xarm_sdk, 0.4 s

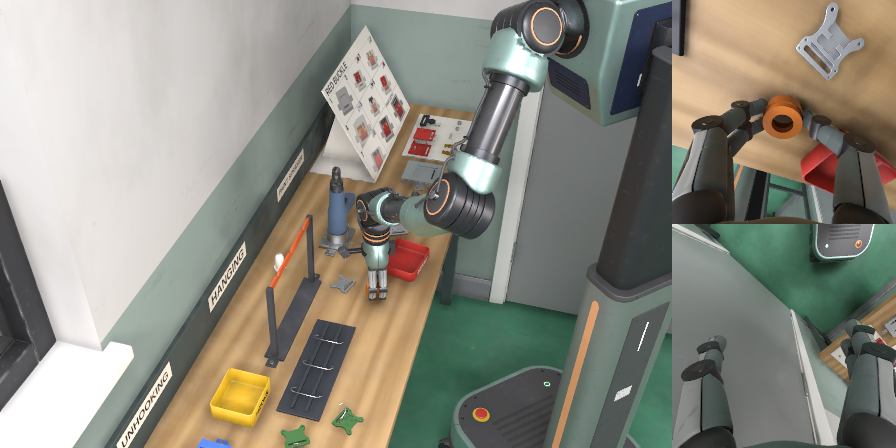R 408 -457 413, 0 0 -100, 0 100 0, 126, tips 0 -75 146, 12 74 147, -12 74 147. L 224 435 24, -1 0 -100, 92 -39 0, 34, tips 0 26 145, 12 -25 146, -12 -25 146. Base. Camera -873 1089 1233, 70 -35 -63, -46 -89 -1
right.set_servo_cartesian([407.9, -457.3, 413.2, 180.0, -0.1, -180.0])
right.set_gripper_position(850)
right.move_thumb(0.0, -74.9, 145.6)
right.move_index(11.5, 73.6, 146.7)
right.move_middle(-11.5, 73.6, 146.7)
left.set_servo_cartesian([224.1, 435.1, 23.6, -179.7, 0.2, 67.3])
left.set_gripper_position(230)
left.move_thumb(0.0, 26.4, 145.0)
left.move_index(11.5, -24.9, 145.7)
left.move_middle(-11.5, -24.9, 146.1)
base.move(0.0, 0.0, 0.0)

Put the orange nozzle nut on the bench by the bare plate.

right.set_servo_cartesian([407.9, -457.1, 413.3, 180.0, 0.0, -180.0])
left.set_servo_cartesian([224.3, 435.7, 20.8, -179.7, 0.2, 67.3])
left.set_gripper_position(132)
left.move_thumb(0.0, 4.1, 137.1)
left.move_index(11.5, -8.9, 140.9)
left.move_middle(-11.5, -8.2, 141.0)
